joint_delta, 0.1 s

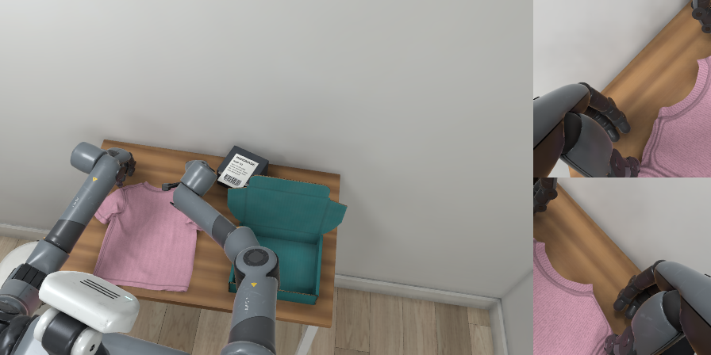R joints 73 10 -85 49 54 -41 50, 715 88 32, 0 1 -100, 93 36 0, 30, tips 17 24 124, 26 70 125, 6 70 124, -15 70 121. L joints 29 22 -8 77 22 -67 7, 688 296 32, -4 0 -100, -100 8 4, 30, tips 17 -24 123, 26 -70 124, 6 -70 125, -15 -70 121. Torso joints 636. Base. Camera -120 -246 1323, 58 9 -81, 25 -97 8

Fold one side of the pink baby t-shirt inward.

R502510503517496493506500t500500500i500500500m500500500r500501501 L501501501505500494501499t500501500i500500500m500500500r500500500 B500500500
